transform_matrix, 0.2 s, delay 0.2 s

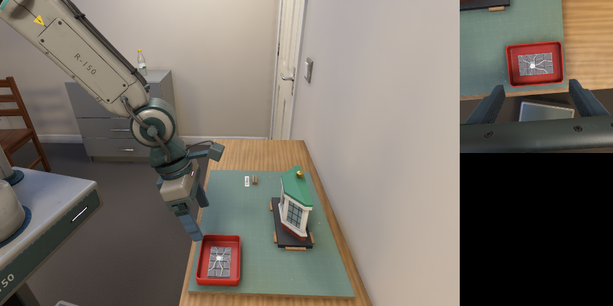R 510 122 154, 29 6 -96, 23 -97 1, 87. Camera 687 -264 554, -24 83 -51, 96 27 -1
matrix: 0.930 0.228 0.287 0.510 0.221 -0.974 0.059 0.122 0.293 0.009 -0.956 0.154; gripper: 0.087

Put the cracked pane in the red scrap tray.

matrix: 0.931 0.229 0.285 0.508 0.222 -0.973 0.058 0.122 0.290 0.009 -0.957 0.159
